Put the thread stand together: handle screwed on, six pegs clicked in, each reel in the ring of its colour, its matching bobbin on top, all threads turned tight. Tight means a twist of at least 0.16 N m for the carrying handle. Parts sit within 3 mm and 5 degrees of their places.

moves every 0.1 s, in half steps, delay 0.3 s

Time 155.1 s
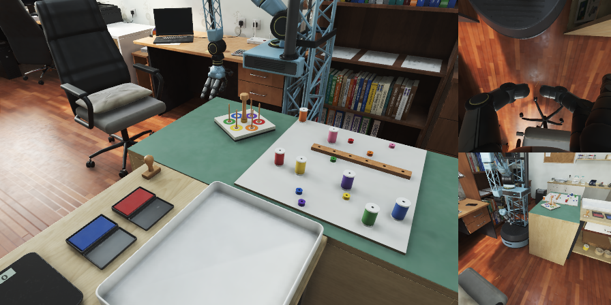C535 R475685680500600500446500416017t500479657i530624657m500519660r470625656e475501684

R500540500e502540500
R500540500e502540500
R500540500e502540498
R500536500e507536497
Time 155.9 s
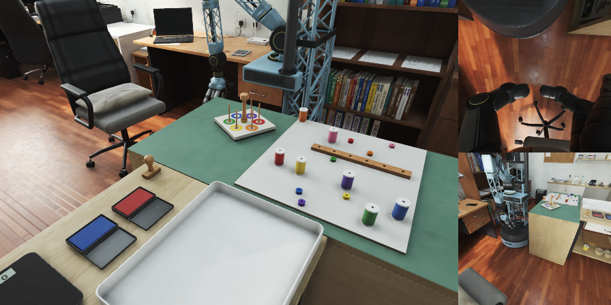C535 R475702680500600500446500416017t500479657i530624657m500519660r470625656e476517684

hold
hold
R500504500
R500512500e500512500
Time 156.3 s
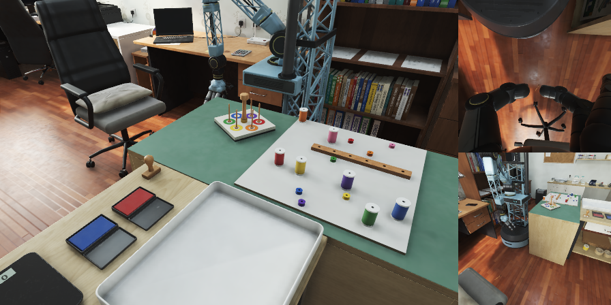C535 R475704680500600500446500416017t500479657i530625657m500519660r470625656e476519683

R500522500e502522500
R500532500e502532500
R500540500e498540502
R500550500e493550505
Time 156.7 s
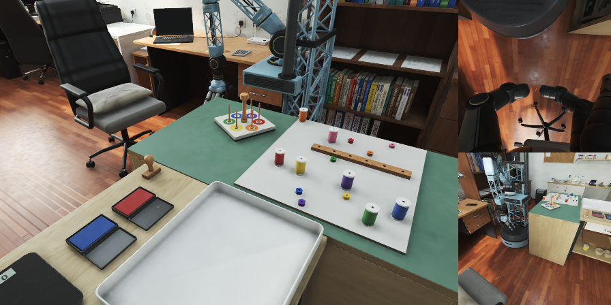C535 R475706680500600500446500416017t500479657i530625657m500519660r470625656e476522684

R500552500e493552505
R502550500e495550503
R500544500e500544500
R500542500e500542500
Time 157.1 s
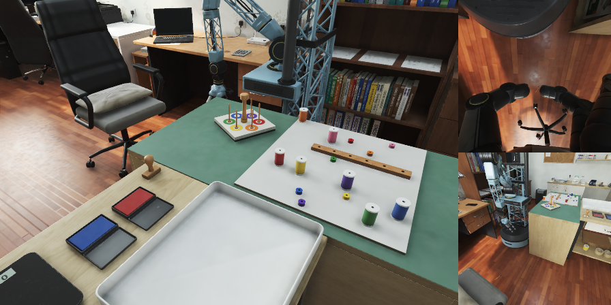C535 R475715680500600500446500416017t500479657i530625657m500519660r470625656e475531684

R500540500e502540498
R500544500e500544500
R500542500e500544500
R500544500e498544502
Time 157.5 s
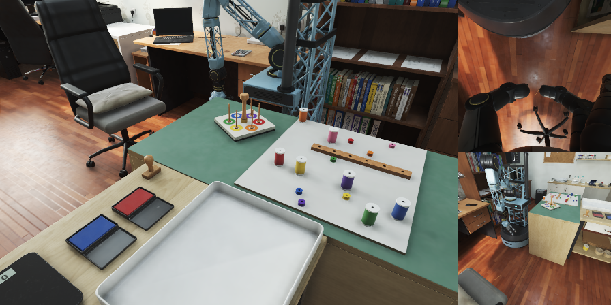C535 R475724680500600500446500416017t500479657i530625657m500519660r470625656e475541684

R500540500e500542500
R500540500e502540500
R500540500e502540500
R500542500e500542500
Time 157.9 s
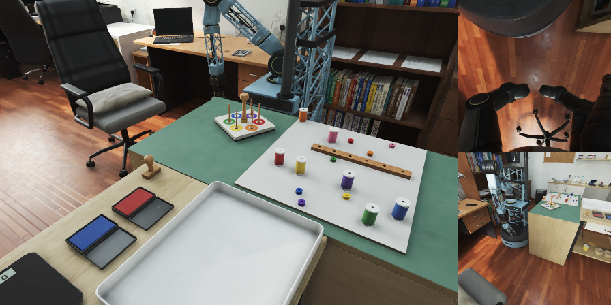C535 R475732680500600500446500416017t500479657i530625657m500519660r470625656e475548684

R500542500e500542500
R502542500e500544500
R502544500e500544500
R500544500e500544500
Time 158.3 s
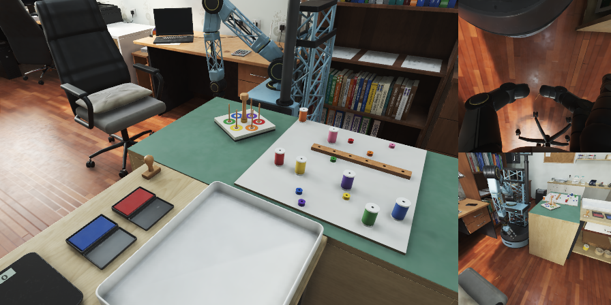C535 R475742680500600500446500416017t500479657i530625657m500519660r470625656e475559684

R500542500e500542500
R500540500e500540500
R500536500e502536498
R500528500e509528495
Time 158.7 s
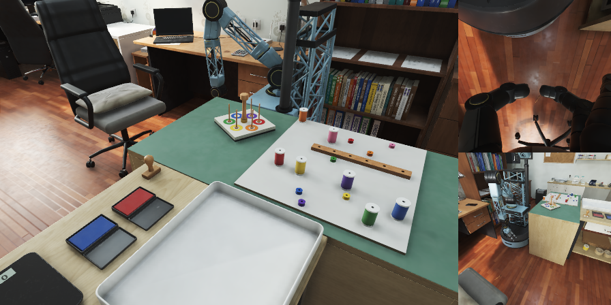C535 R475752680500600500446500416017t500479657i530625657m500519660r470625656e475568684

R500518500e509518495
hold
hold
hold
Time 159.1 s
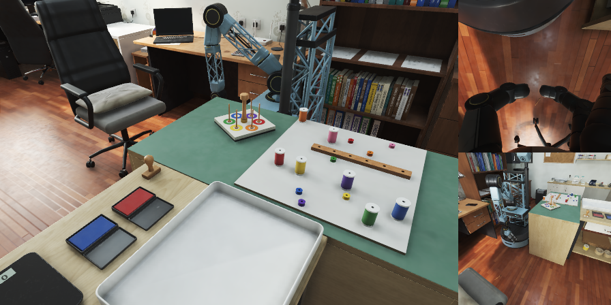C535 R475758680500600500446500416017t500479657i530625657m500519660r470625656e476574684

hold
hold
R486508508500508500500
R471518515500520500500
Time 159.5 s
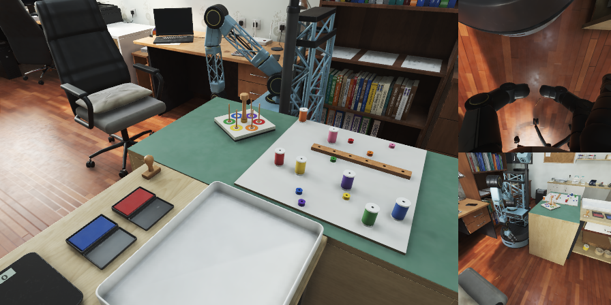C535 R475759680500600500446500416017t500479657i530625657m500519660r470625656e476574684

R450534528500540500500
R435544535500558500500
R428546538500572500500
R431542537500576502500
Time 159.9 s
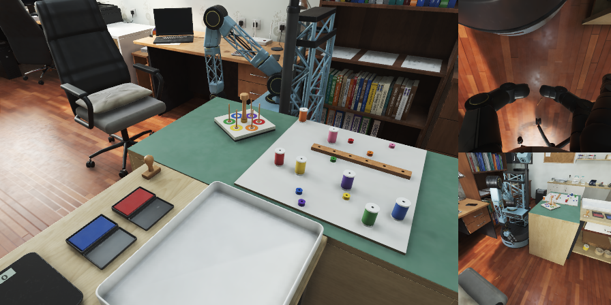C535 R471761682500600500438500422017t500479657i530625657m500519660r470625656e473578685

R435540535500576502500
R440538532500576502500
R442536530502578502500
R446534529502576502500
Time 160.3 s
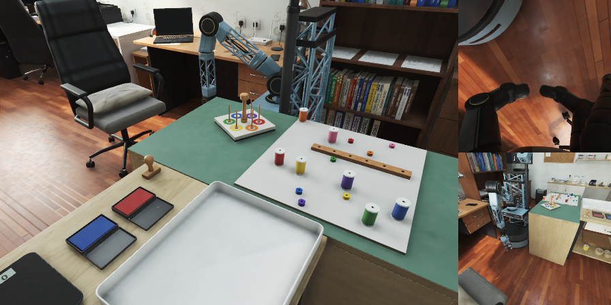C535 R458770689500600500410500457017t500479657i530625657m500519660r470625656e468585687

R448534528502576502500
R448532528502576502500e466544460
R448532528502576502500
R449532526502574502500
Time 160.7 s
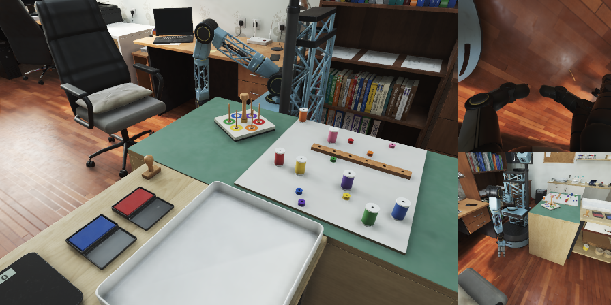C535 R446778695500600500401500513017t500479657i530625657m500519660r470625657e461594685

R451530524502570502500e470548452
R455526523502564502500e478542476
R457524523502562500500e484536497
R459526523502560500500e487536506
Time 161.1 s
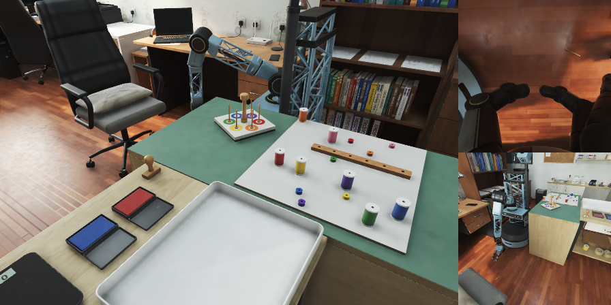C535 R434785702499600501428499570017t500479657i530625657m500519660r470625657e452607671

R458526521502562502500e487538504
R458526521502562502500e487540506
R455526523502562500500e488538510
R455528525502562500500e488542512
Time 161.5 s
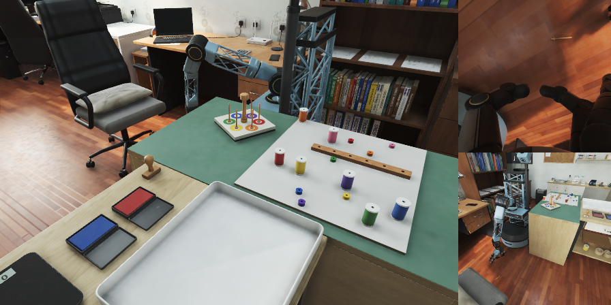C535 R425791707500600502467498594017t500479657i530625657m500519660r470625657e449616670

R455530525502562502500e488546512
R453528524502560502500e487550506
R451530526502560500500e489550506
R447532527502562500500e490554512
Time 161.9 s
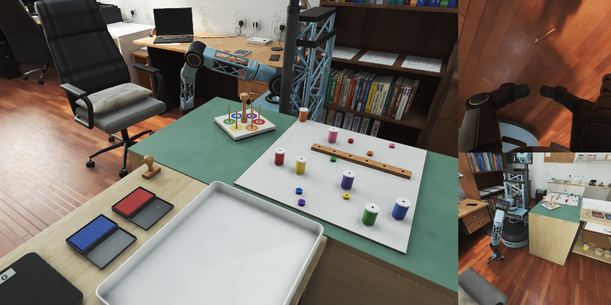C535 R416796711501600502507498600017t500479657i530625657m500519660r470625657e446622671

R444538531502562500500e488566508
R442544530502560502500e488576510
R440550530502556502500e489588506
R442564532502542502500
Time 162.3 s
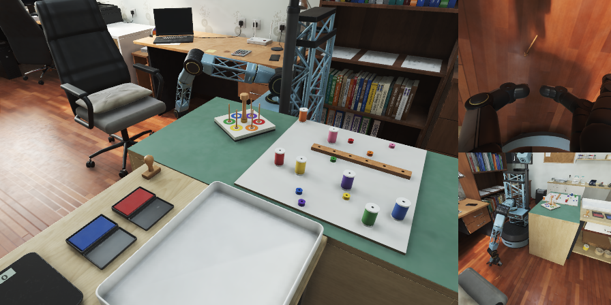C535 R404804717503600503555497584017t500479657i530625657m500519660r470625657e443637672

R447582525500526502500
R464586520500512502500
R480576513
R491556507
